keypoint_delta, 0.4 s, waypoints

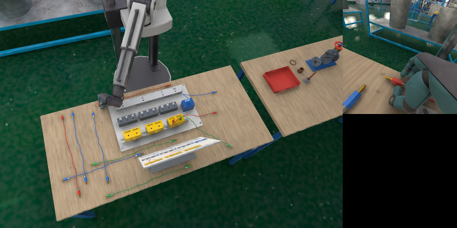R -382 1471 766, -42 90 -15, -40 -3 91, 9, tips 18 28 104, 18 68 105, 6 36 86, -9 32 78, -18 32 71. Base. Camera 2276, 8 90 43, 100 -9 0

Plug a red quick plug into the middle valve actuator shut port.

R499509500502501495498501503t500500500i500500500m500500500r500500500l501500500 B500500500
